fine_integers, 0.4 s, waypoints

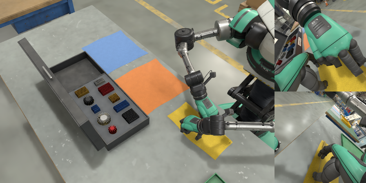R 541 0 25, 1 1 -100, 1 100 1, 50, tips 15 14 125, 24 80 126, 6 79 126, -10 41 66, -21 39 59. L 639 0 22, 0 1 -100, 0 100 1, 50, tips 15 -14 125, 24 -79 126, 7 -80 125, -10 -40 66, -22 -39 60. Base. Camera 1171 340 1003, -38 -52 -76, -79 61 -2
54111,-17,2520,123,31341,113,4998,1489,1446,12460,2356,7979,12572,644,7908,12574,-959,4055,6577,-2101,3911,5935,63913,18,2245,25,31377,89,5038,1471,-1411,12479,2386,-7945,12551,653,-7952,12522,-993,-4031,6572,-2156,-3898,5951,0,0,0

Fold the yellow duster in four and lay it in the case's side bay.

54107,2,2151,122,31345,112,4986,1490,1457,12462,2358,7958,12571,646,7894,12574,-968,3985,6599,-2140,3967,5929,63900,-2,1811,25,31379,95,5026,1472,-1421,12480,2387,-7926,12550,655,-7938,12521,-1004,-3999,6528,-2099,-3897,5912,-1,-1,0
